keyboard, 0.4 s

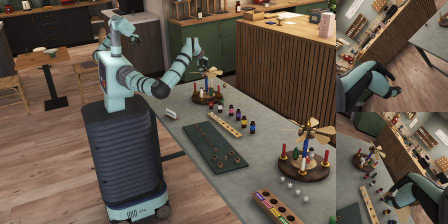R 139 587 1600, 0 100 0, 69 0 72, 2, tips 13 29 104, 13 49 105, 6 38 53. L -309 615 2415, 0 100 0, -90 0 -44, 10, tips 13 -23 104, 13 -56 105, 5 -36 63. Base. Camera 928, -4 45 89, 100 10 0

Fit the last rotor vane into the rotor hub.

R> d5 f2 w45 e10 x2 L> x1
